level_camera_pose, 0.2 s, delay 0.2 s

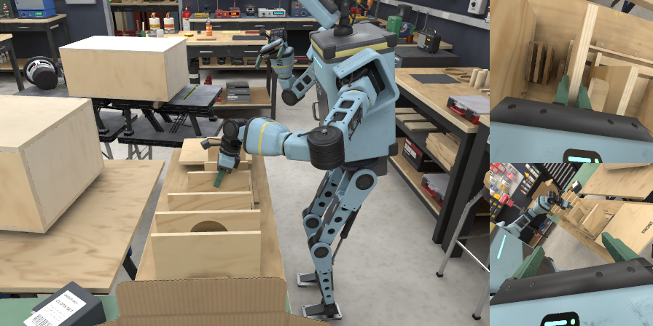R 104 390 1708, -28 38 -88, -78 45 44, 110. L -95 665 1113, -34 94 -1, -4 0 100, 12. Base. Camera 1606, 0 47 88, 100 0 0
R526598677472538412422545544110 L476666528466594499496500600012 B500500500

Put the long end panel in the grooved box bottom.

L476667528466594499496500600030
